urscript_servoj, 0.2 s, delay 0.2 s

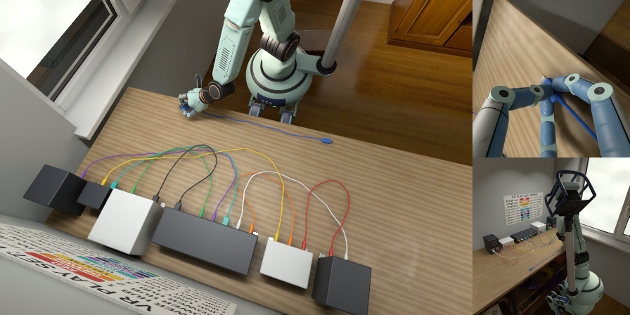R joints 25 9 136 90 -37 148, 281 -322 802, 1 -74 -68, -2 68 -74, 8, tips 0 -6 141, 14 2 144, -15 2 144. Torso joints 97. Base. Camera 796 126 1649, -38 -18 -91, -31 95 -6
servoj([0.4363, 0.1650, 2.3782, 1.5649, -0.6450, 2.5801])
rq_move(241)
set_thumb([0.000, -0.006, 0.141])
set_index([0.014, 0.002, 0.144])
set_middle([-0.015, 0.002, 0.144])
set_torso([0.097])
set_base([0.000, 0.000, 0.0000])

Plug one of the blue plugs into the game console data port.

servoj([0.4400, 0.1299, 2.3737, 1.6151, -0.6439, 2.5135])
rq_move(224)
set_thumb([0.000, 0.007, 0.132])
set_index([-0.019, -0.010, 0.118])
set_middle([0.018, -0.010, 0.120])
